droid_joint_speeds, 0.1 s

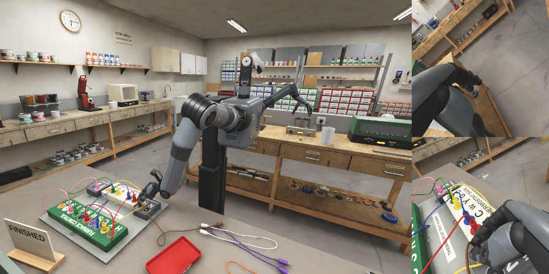R joints -34 113 -78 116 -108 30 82, -244 -497 86, -46 -61 -65, -68 71 -19, 0, tips 18 36 124, 24 54 125, 6 44 75, -13 41 66. L joints -30 64 65 106 86 -92 -12, 333 636 358, 0 0 -100, -100 0 0, 96, tips 17 13 122, 29 -106 123, 6 -107 125, -18 -107 121. Torso joints 757. Base. Camera 351 -993 634, -44 84 -32, 88 47 2

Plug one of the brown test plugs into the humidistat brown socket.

[0.01, -0.11, 0.01, -0.10, 0.00, 0.03, -0.01, 1.00, -0.008, 0.016, -0.002, 0.000, -0.012, -0.004, 0.000, 0.000, 0.000, 0.000, 0.000, 0.000, -0.01, -0.01, 0.02, 0.02, 0.00, -0.01, 0.01, 0.00, 0.000, 0.000, 0.000, 0.000, 0.000, 0.000, 0.000, 0.000, 0.000, 0.000, 0.000, 0.000, -0.001, 0.000, 0.000, 0.00]
